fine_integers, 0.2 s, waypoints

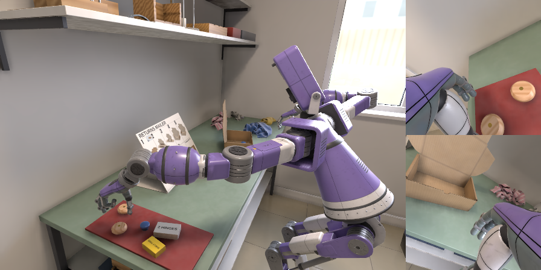R 351 -390 950, 0 1 -100, 100 8 0, 59, tips 15 10 124, 21 84 125, 4 84 125, -12 84 122. L 458 744 898, 0 0 -100, -84 -54 0, 72, tips 15 -3 124, 24 -90 125, 6 -91 125, -10 -40 66. Base. Camera -183 1052 1410, 61 -71 -34, -75 -66 2
35133,-38964,95021,-21301,-23012,-115,5935,1481,963,12442,2106,8379,12544,361,8417,12548,-1205,8427,12153,45836,74352,89806,-27523,15139,-76,7221,1481,-320,12429,2383,-9026,12548,616,-9055,12497,-980,-4015,6556,0,0,0

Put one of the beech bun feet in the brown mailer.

35113,-38974,95018,-21298,-23012,-116,5956,1494,941,12441,2101,8379,12542,364,8433,12551,-1202,8444,12154,45914,74342,89646,-27475,15100,-35,7172,1486,-327,12431,2402,-9028,12544,614,-9072,12499,-982,-4013,6565,-1,-9,0
